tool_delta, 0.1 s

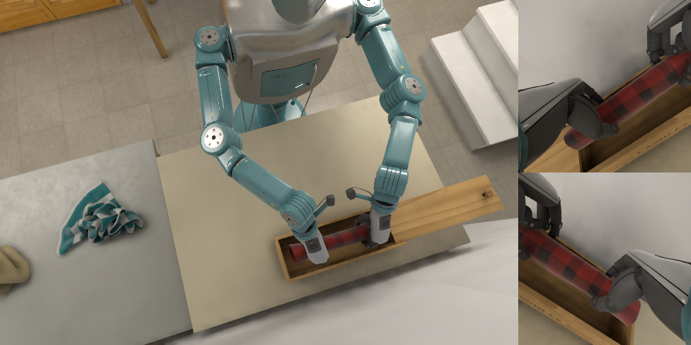R 165 855 11, 16 99 6, 29 1 -96, 24, tips 15 19 124, 15 70 126, 6 46 63. L 298 856 53, -17 99 -4, -29 -1 96, 23, tips 15 -21 124, 15 -74 125, 6 -45 62. Base. Camera 1812, 0 96 27, 100 0 0

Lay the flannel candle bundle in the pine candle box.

R501500500499500500485t501519496i502484495m500499500 L500499500501500500485t501482496i502517496m500501501
